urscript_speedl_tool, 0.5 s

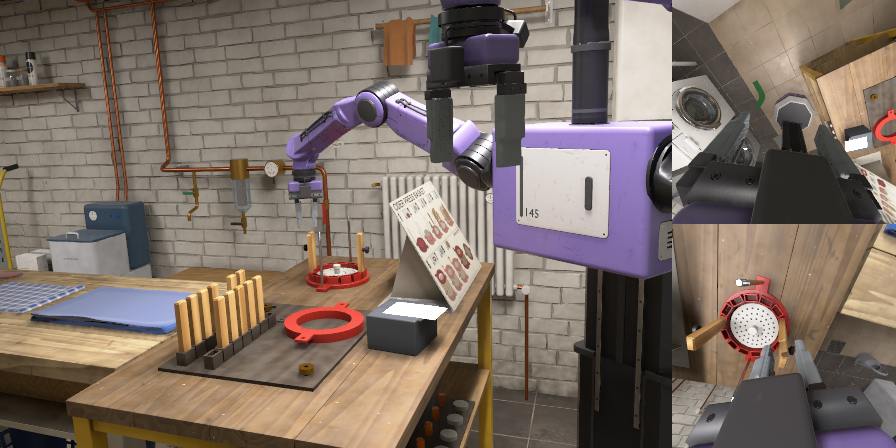R -100 317 1707, -1 100 0, -100 -1 -6, 32. L 150 58 680, 0 100 0, -52 0 85, 94. Base. Camera 494, -1 19 98, 100 6 0

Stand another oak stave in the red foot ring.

speedl(in_tool([0.219, 0.073, -0.011, 0.01, 0.00, 0.17]), a=5) # right
rq_move(169) # right
speedl(in_tool([0.000, 0.000, 0.000, 0.00, 0.00, 0.00]), a=5) # left
rq_move(0) # left
set_base([0.000, 0.000, 0.000])
